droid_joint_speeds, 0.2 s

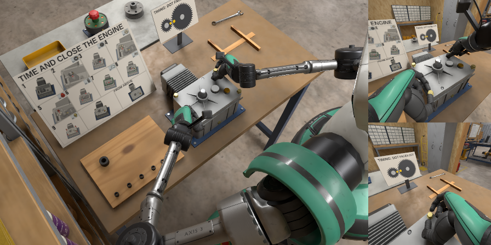R joints 39 32 -67 103 -1 -86 134, 519 -94 1001, 48 30 -82, 53 -85 0, 11, tips 17 29 106, 18 66 108, 6 44 74, -10 40 66, -21 39 59. L joints 44 65 -77 118 52 -25 59, 392 89 1001, -14 -56 -82, -97 24 0, 2, tips 18 -35 105, 19 -60 108, 6 -44 64, -10 -41 57, -22 -41 52. Torso joints 436. Base. Camera 5 471 1926, 39 -32 -87, -63 -78 0

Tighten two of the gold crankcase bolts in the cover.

[0.00, 0.00, 0.00, 0.01, 0.00, -0.01, 0.00, 0.88, 0.000, 0.000, 0.000, 0.000, 0.000, 0.000, 0.000, 0.000, 0.000, 0.000, 0.000, 0.000, 0.000, 0.000, 0.000, 0.44, -0.05, -0.37, -0.25, 1.40, 0.10, -1.51, 1.00, 0.000, 0.000, 0.000, 0.000, 0.000, 0.000, 0.000, -0.003, -0.006, -0.005, -0.004, -0.002, 0.000, 0.000, 0.000, 0.000, 0.000, 0.000, 0.00]
